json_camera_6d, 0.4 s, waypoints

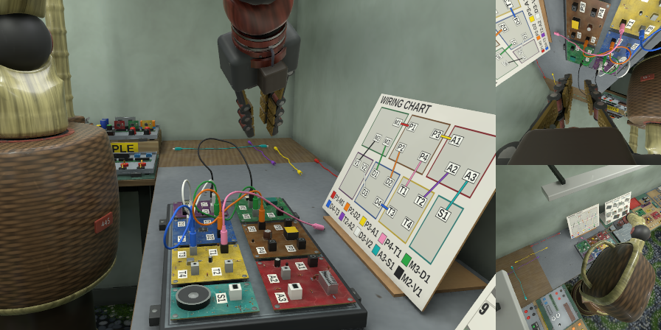R 17 -68 636, 2 47 88, -90 39 -18, 22. Base. Camera 1160, 1 -97 -26
{"arm": {"position": [0.017, -0.068, 0.636], "rotation": [0.428, 0.791, -0.438, -0.903, 0.387, -0.185], "gripper": 0.022}, "base": [0.000, 0.000, 0.000]}

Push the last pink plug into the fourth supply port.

{"arm": {"position": [0.077, -0.086, 0.692], "rotation": [0.792, 0.491, -0.362, -0.610, 0.617, -0.498], "gripper": 0.022}, "base": [0.000, 0.000, 0.000]}
